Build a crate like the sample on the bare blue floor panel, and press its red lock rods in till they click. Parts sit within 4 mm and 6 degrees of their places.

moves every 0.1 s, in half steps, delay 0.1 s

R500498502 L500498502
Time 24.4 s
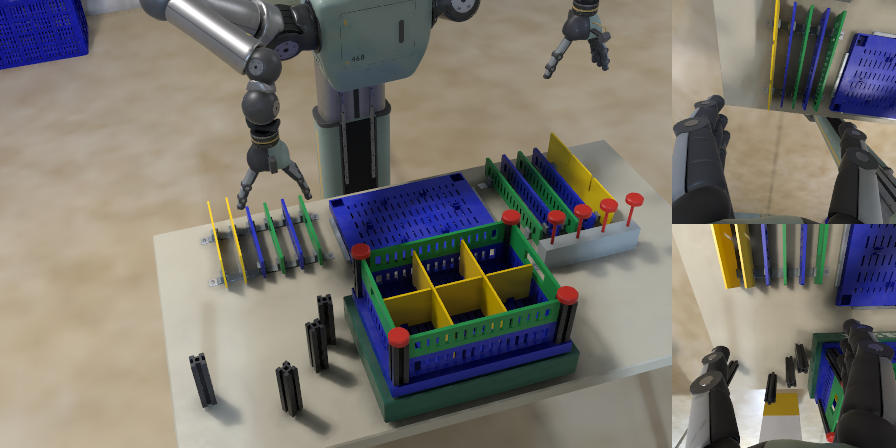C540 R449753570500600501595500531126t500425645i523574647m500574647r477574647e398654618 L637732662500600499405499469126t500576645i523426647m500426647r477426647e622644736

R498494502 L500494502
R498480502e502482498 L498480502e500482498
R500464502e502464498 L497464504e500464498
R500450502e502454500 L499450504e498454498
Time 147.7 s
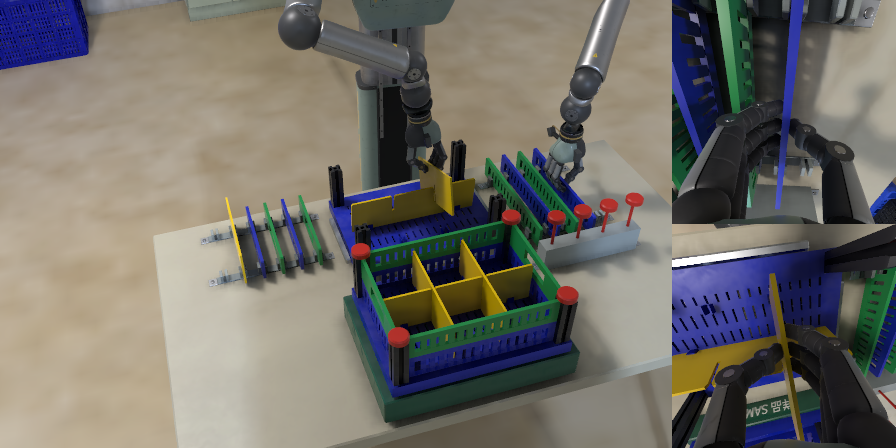C540 R543792643514599503597485520000t500492642i523507647m500508647r477509646e467685639 L638816651499600500596501527002t500512644i523492646m500492646r477492646e667694700

R498486498518500503500
R498484500516500503500
R500484500516498503500
R500484498516498503500
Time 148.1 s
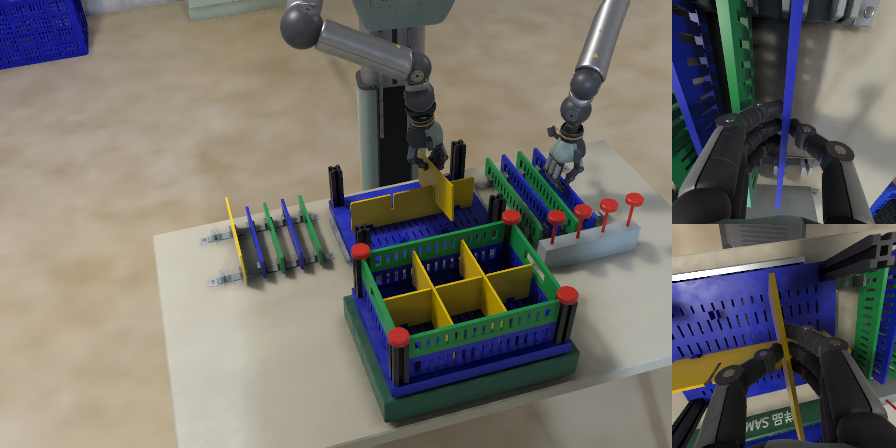C540 R543789642512598516597485519000t500492642i523507647m500508647r477509647e469684639 L638816651499600499596501527002t500512644i523492646m500492646r477492646e667694700

R498486498516500503500
R498486498516500503500
R498486500516500503500
R498488500516500503500
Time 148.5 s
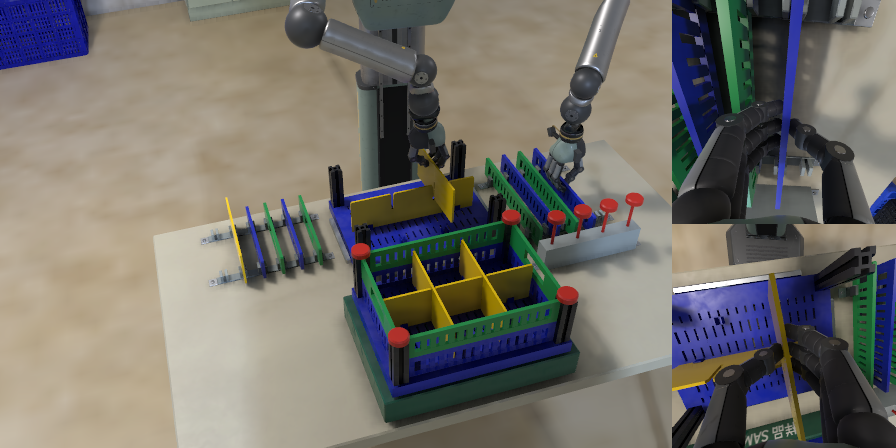C540 R544786642509596528597486517000t500492642i523507647m500508647r477509647e471684639 L638816651499600500596501527002t500512644i523492646m500492646r477492646e667694700

R500488500514500503500
R500492500508500502500
hold
hold
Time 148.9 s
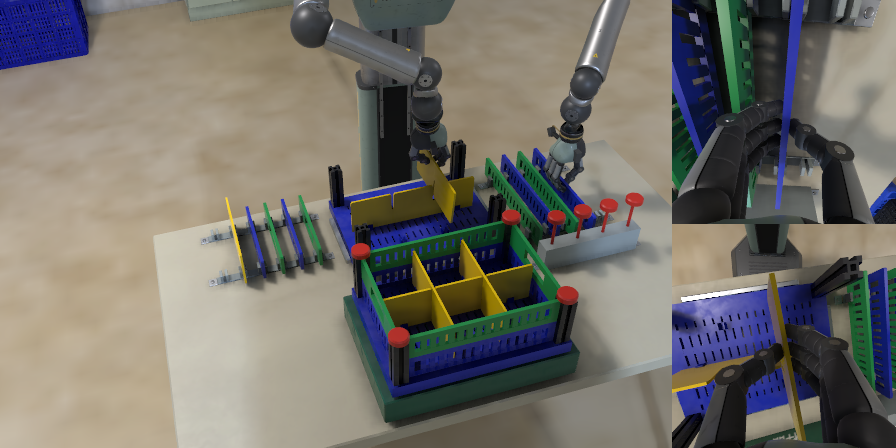C540 R544785641508594535598486516000t500492642i523507647m500508647r477509647e474684639 L638816651499600500596501527002t500512644i523492646m500492646r477492646e667694700

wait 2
R495500503500500498500
R495502505501500496500
R493502505499502496500
R493502505499502496500
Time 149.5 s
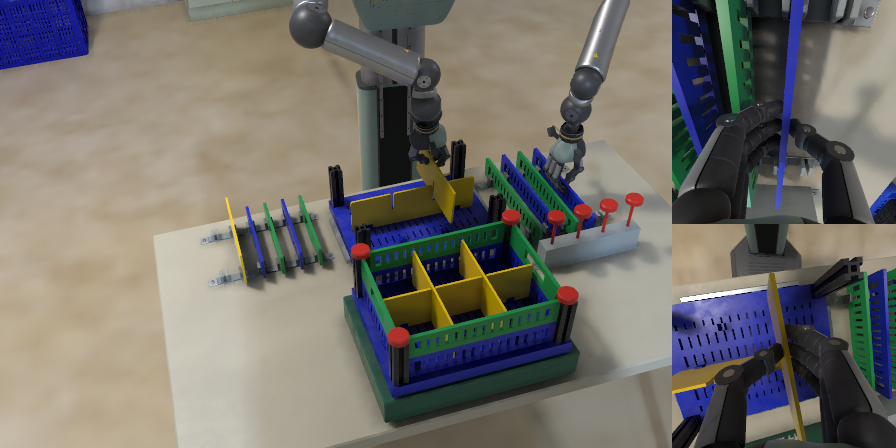C540 R544785642509593535597484516000t500492642i523507647m500508647r477509647e472685639 L638816651499600500596501527002t500512644i523492646m500492646r477492646e667694700

R495502505499502494500
R495504503
R495506503499500496500r500482491
R497508504
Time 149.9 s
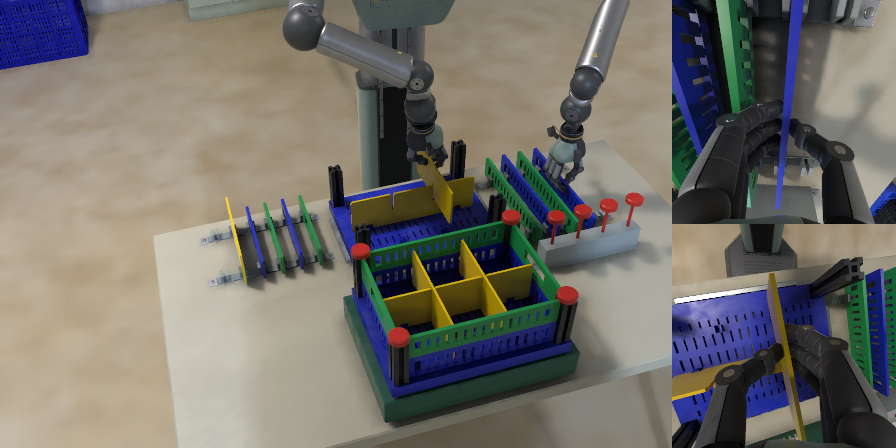C540 R543786642512593535597482515000t500492642i523507647m500508647r477509647e469686639 L638816651499600500596501527002t500512644i523492646m500492646r477492646e667694700

R497508504
R498508502
R498508502
R498508502e508498500
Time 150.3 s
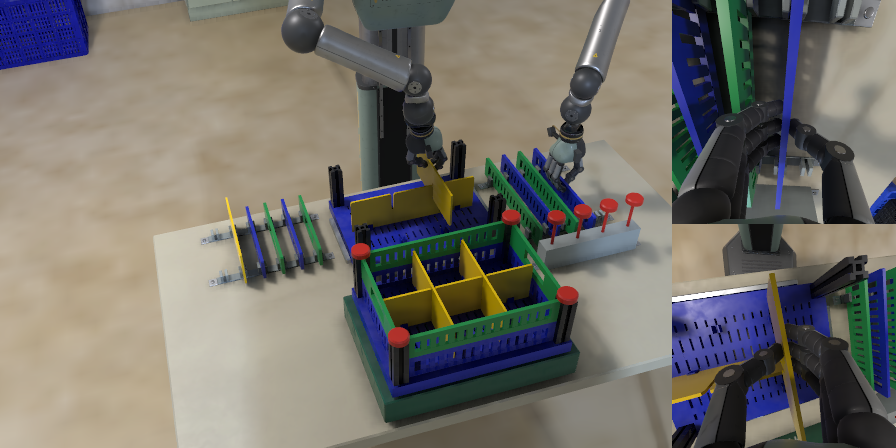C540 R543789643513593534597480515000t500492642i523507647m500508647r477509647e469688639 L638816651499600500596501527002t500512644i523492646m500492646r477492646e667694700

R498508502
R498508502
R497510504
R498508502
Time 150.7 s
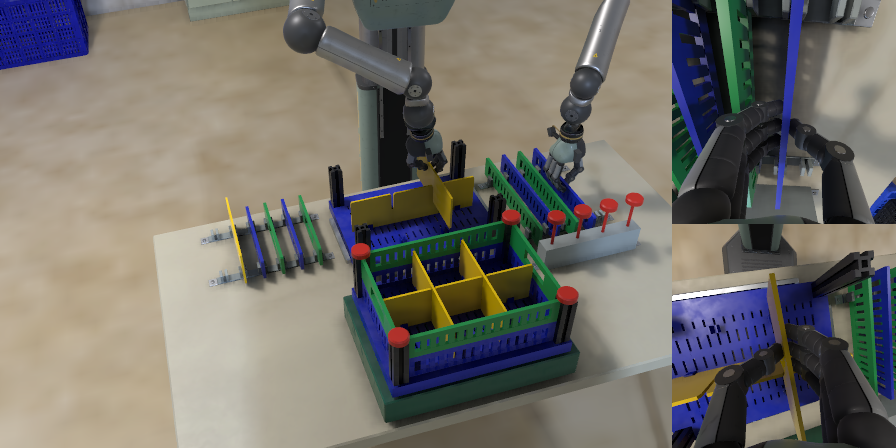C540 R543791643513593534597480515000t500492642i523507647m500508647r477509647e469688639 L638816651499600500596501527002t500512644i523492646m500492646r477492646e667694700

R498508502
R498508502
R498510502
R498510502
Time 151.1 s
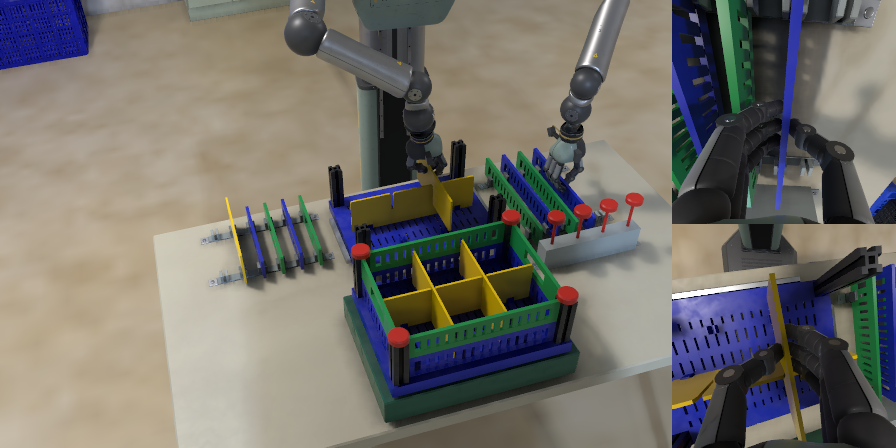C540 R543793643513593534597480515000t500492642i523507647m500508647r477509647e470689639 L638816651499600500596501527002t500512644i523492646m500492646r477492646e667694700

R497508504
R497508504
R498506502
hold
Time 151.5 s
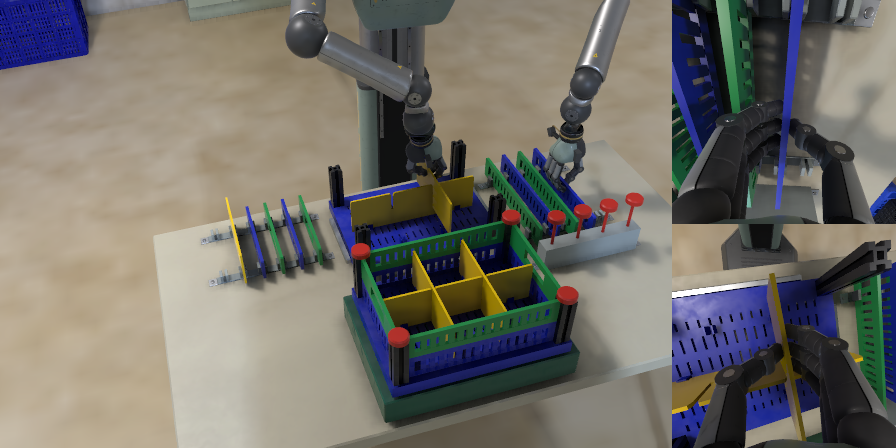C540 R543796643513593534597480515000t500492642i523507647m500508647r477509646e471691639 L638816651499600500596501527002t500512644i523492646m500492646r477492646e667694700

hold
hold
R498500502
R500504502500502500500
R500506502
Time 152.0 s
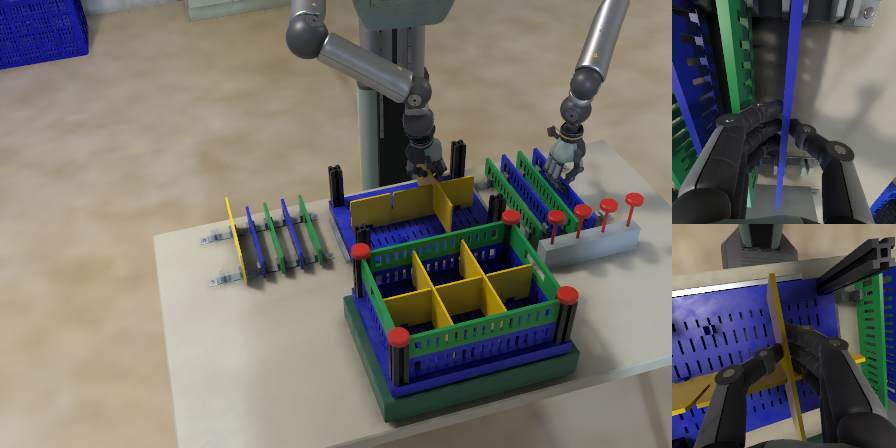C540 R543796642513593534597480515000t500492642i523507647m500508647r477509647e471691639 L638816651499600500596501527002t500512644i523492646m500492646r477492646e667694700

R500506500
R500508502
R497508504
R498506502
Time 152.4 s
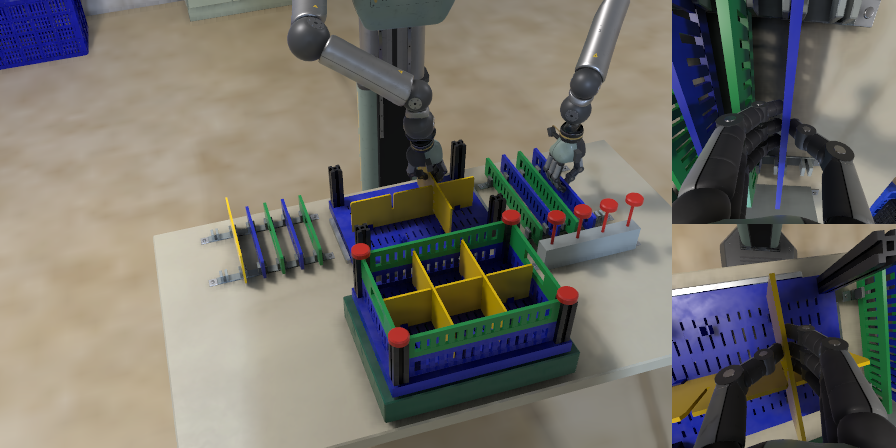C540 R543798642514593534597480515000t500492642i523507647m500508647r477509647e471693639 L638816651499600500596501527002t500512644i523492646m500492646r477492646e667694700

R498506502
R498508502
R498508502
R498508502
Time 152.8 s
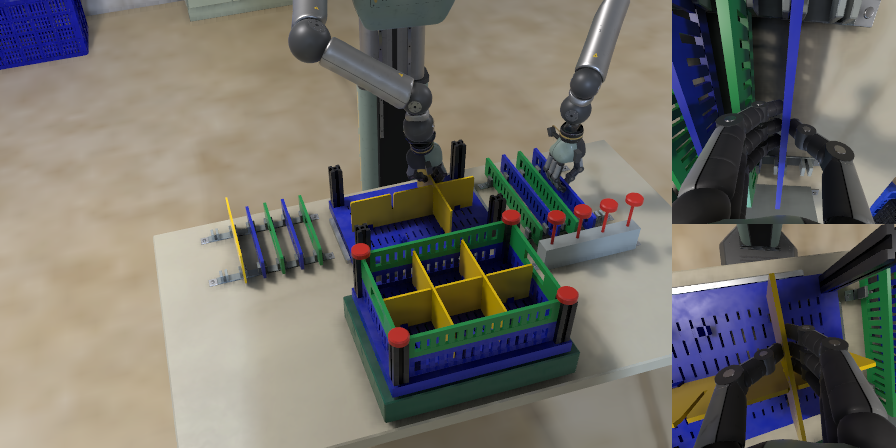C540 R543800642514593534597480514000t500492642i523507647m500508647r477509647e472694639 L638816651499600500596501527002t500512644i523492646m500492646r477492646e667694700

R498508502
R498506502 Li500515493m500518490r500515493
hold
R497498504
hold
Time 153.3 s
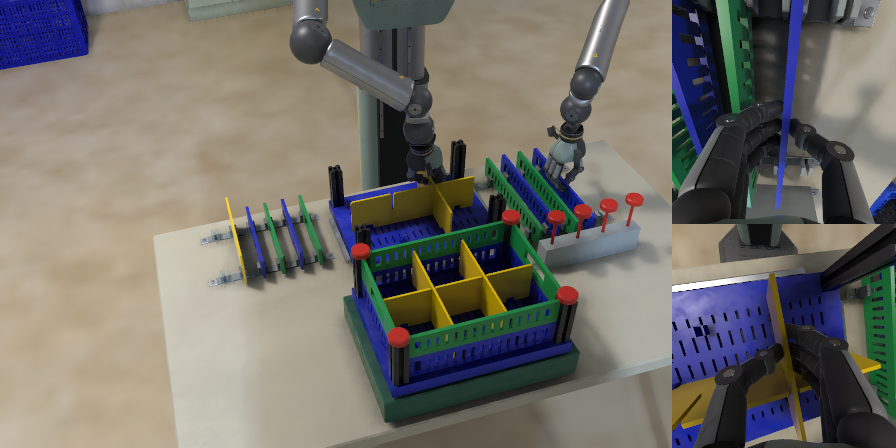C540 R543801642514593534597480515000t500492642i523507647m500508647r477509646e472695640 L638816651499600499596501527002t500512644i523492646m500492645r477492646e667694700

hold
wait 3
R496498501t500515493i500490496m500491496r500489495 L498478502
R496496501t500501500i500499500m500499500r500499500 L498454502
Rt500499500i500501500m500501500r500501500 L494430501
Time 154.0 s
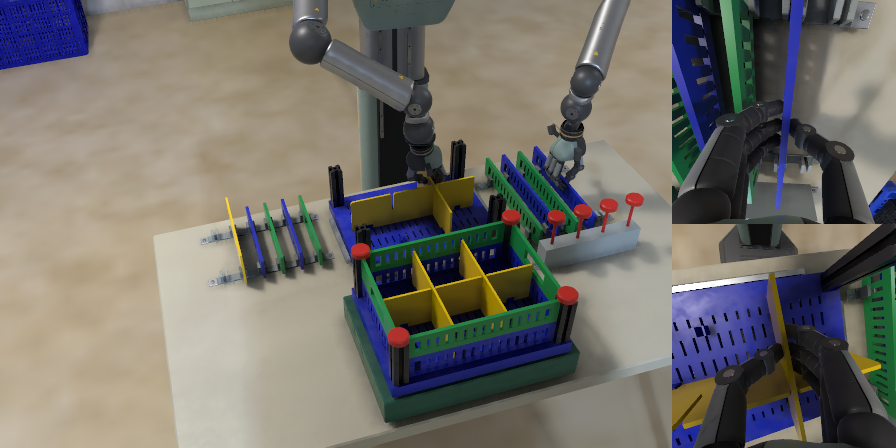C540 R543801642514593534597480515000t500492643i523507648m500509647r477510647e472695640 L638811651499600499596501527002t500512644i523492646m500492645r477492646e668692702

R497496504 L488414500
R497494504t500500499i500500499m500500499r500500499 L474398497
R498490502t500499499i500501499m500501499r500501499 L462392495e501460494
R498470502t500496499i500504499m500504499r500504499 L449394490500500498500
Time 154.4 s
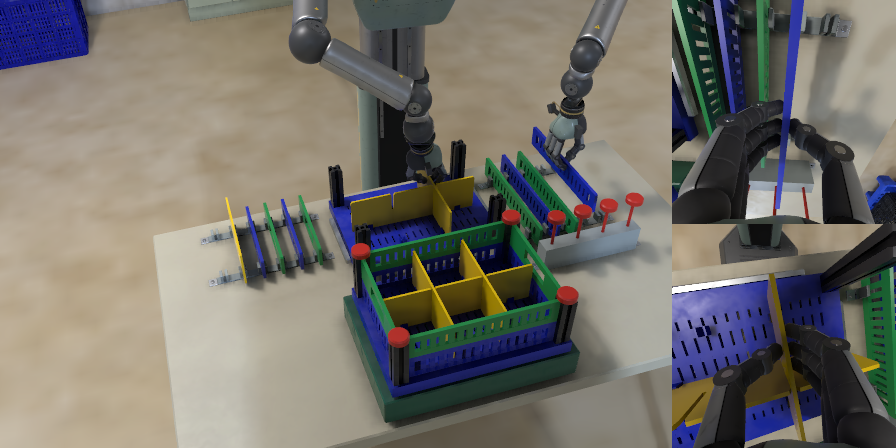C540 R543801642514593534597480515003t500490643i523509647m500510647r477511647e472694640 L635794650499600499596501527002t500512644i523492646m500492645r477492646e670687705

R492446500t500489501i500511499m500510500r500508500 L434402485
R470424496498500500500t500486502i500512500m500510500r500509500 L422412484e470456447
R440418492496498501500t500490502i500509500 L414418483e458430437
R407446486493498503500t500495501r500503500 L410424482e448422435
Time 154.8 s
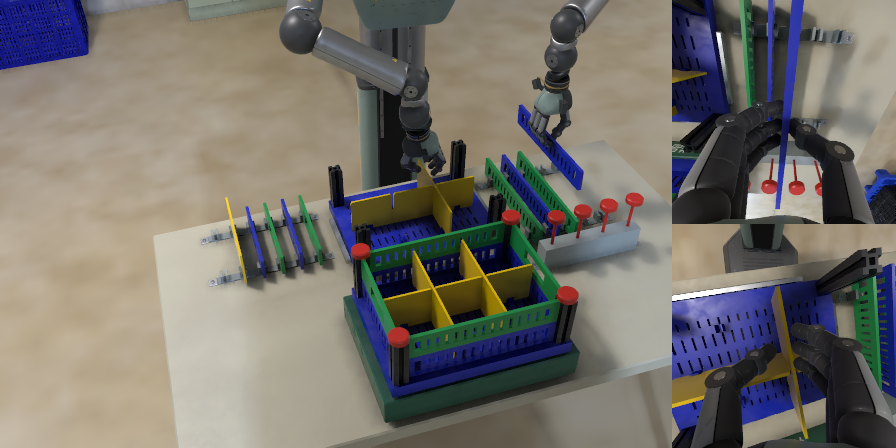C540 R539788641513593533597481515021t500480644i523519647m500519647r477519646e467688639 L620773646499600499596501527002t500512644i523492646m500492645r477492646e667678699

R381482483491498504500t500499501 L410426482500500498500e441426437
R374502479491498502500 L414430483e443438446
R374510479491496502500 L422438484e442444454
R374512479489496504500 L439452488e449448468
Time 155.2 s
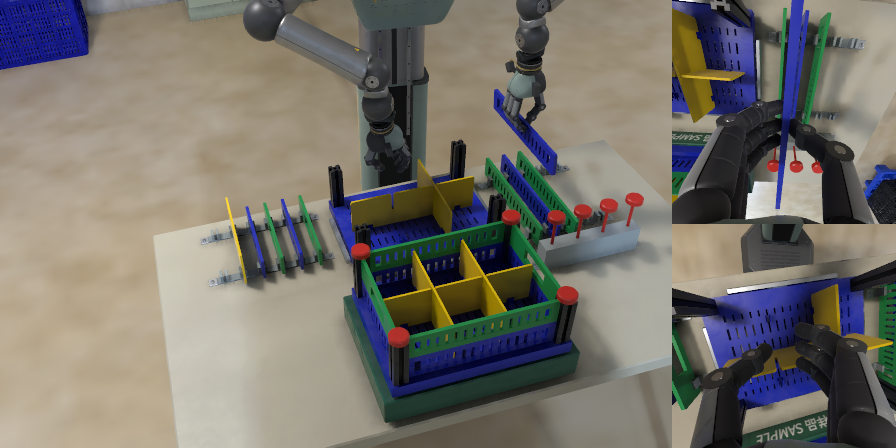C540 R514784637511596527597484518026t500477645i523521647m500521646r477521646e447680643 L600758642500600500596500527002t500512644i523492646m500492645r477492646e656662686

R376510479489498504500 L460466494e462466478
R376510479491498506500 L482482498
R376510479491498506500 L496494501
R378510480491498504500e441492541
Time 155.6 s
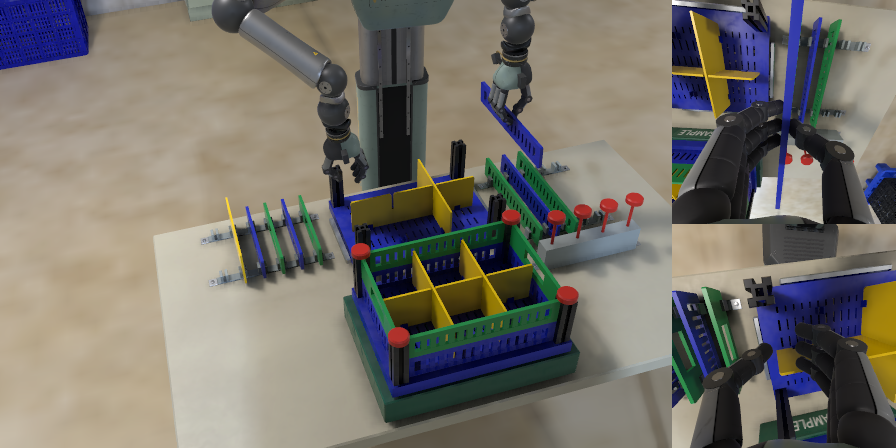C540 R486787632508598520597488521026t500477645i523521647m500521646r477521646e429678651 L593752641500600500596500527002t500512644i523492646m500492645r477492646e648654682

R376510477489496504500e438500547
R376510477489496504500e437512551
R374510479491498504500e443514550
R373510481491498506500e454512546
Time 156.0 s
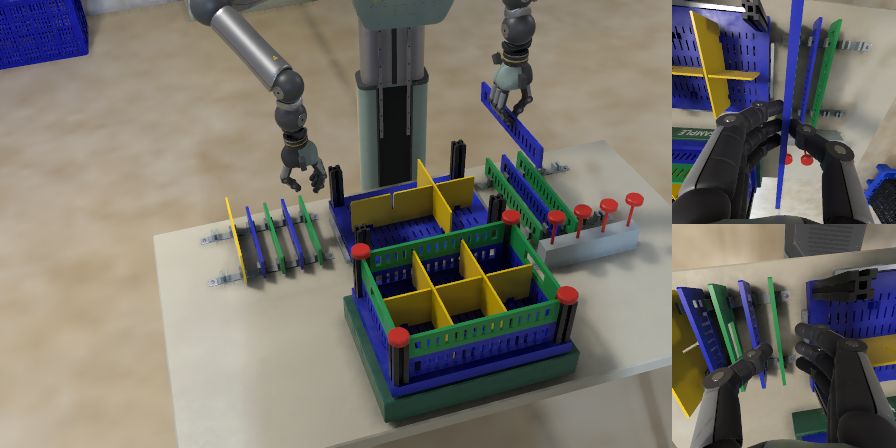C540 R455790626505599513597492524026t500477645i523521647m500521646r477521646e411679665 L593752640500600500596500527002t500512644i523492646m500492645r477492646e649654682

R374510479489498506500e456518548
R378508480489498504500
R378510480491498506500
R390514480491498506500
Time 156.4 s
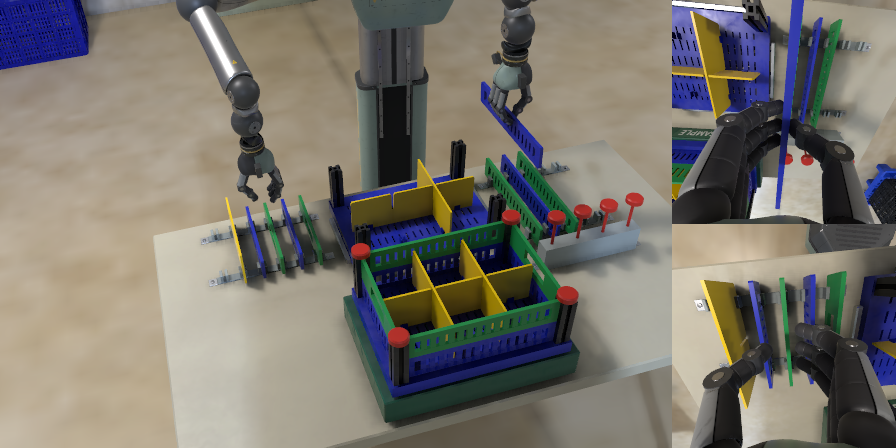C540 R427792621501600506597497526026t500477645i523521647m500521646r477521646e402682676 L593752641500600500596500527002t500512644i523492646m500492645r477492646e649654682

R405518485491498504500e486518520 L502498502
R434524491e496518507
R462528495e505516495
R486516497498498502500 Le495500497
